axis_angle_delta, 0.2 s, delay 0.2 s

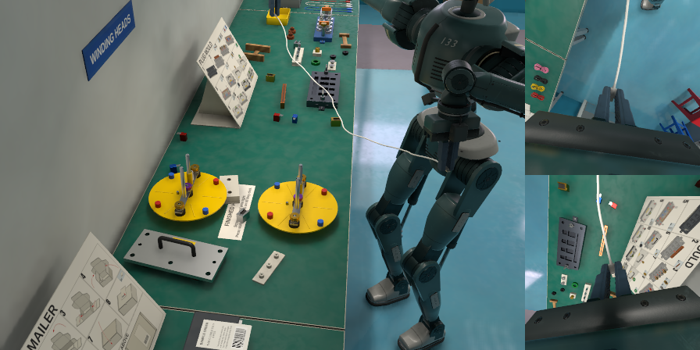R 365 -602 380, 0 1 -100, 100 1 0, 10. L 359 409 380, 2 15 -99, -98 20 1, 10. Base. Camera 1132 1223 1135, -29 -74 -60, -93 37 0

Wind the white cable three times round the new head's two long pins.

right position: 0.0 0.0 0.0; gripper: 0.0
left position: 0.0 0.0 0.0; gripper: 0.0
base: 0.0 0.5 -1.5
